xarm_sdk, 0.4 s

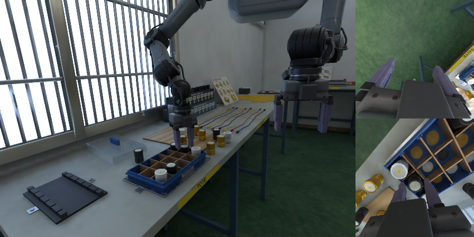R 346 -314 60, 1 1 -100, 64 -77 0, 44. L 463 34 170, 0 0 -100, 0 -100 0, 94. Base. Camera 1025 -135 332, -93 -27 -24, -27 96 -6
right.set_servo_cartesian([346.0, -314.2, 60.3, -180.0, -0.6, 39.8])
right.set_gripper_position(401)
left.set_servo_cartesian([462.9, 33.5, 170.4, -180.0, 0.0, 0.0])
left.set_gripper_position(850)
base.move(0.0, 0.0, 0.0)

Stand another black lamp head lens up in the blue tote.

right.set_servo_cartesian([364.8, -375.3, 83.8, -180.0, -0.5, 39.8])
right.set_gripper_position(482)
left.set_servo_cartesian([463.0, 33.2, 170.5, -180.0, 0.0, 0.0])
base.move(0.0, -0.1, 0.0)
